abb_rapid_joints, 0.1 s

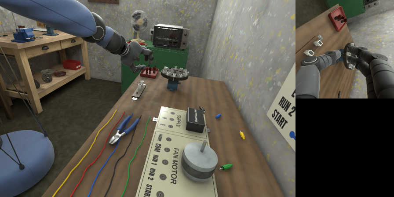R joints 59 68 -86 95 -6 1 91, 899 -420 165, 73 47 -49, 56 1 83, 18, tips 0 -21 177, 15 19 178, -15 19 178. Torso joints 863. Base. Camera 597 -1157 407, 36 79 -49, 93 -37 8
MoveAbsJ [59.3,68.2,-86.4,95.2,-6.5,1.2,90.9], vmax, fine, tool0;
g_MoveTo 17.5;
Set_thumb [0.0,-21.0,177.0];
Set_index [15.2,19.1,178.1];
Set_middle [-15.2,18.9,177.7];
Set_torso [863.0];
Set_base [0.0,0.0,0.0];

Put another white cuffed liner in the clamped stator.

MoveAbsJ [59.3,68.2,-85.3,94.8,-11.4,3.5,99.6], vmax, fine, tool0;
g_MoveTo 17.7;
Set_thumb [0.0,-20.8,176.9];
Set_index [15.2,19.6,178.1];
Set_middle [-15.2,18.4,177.8];
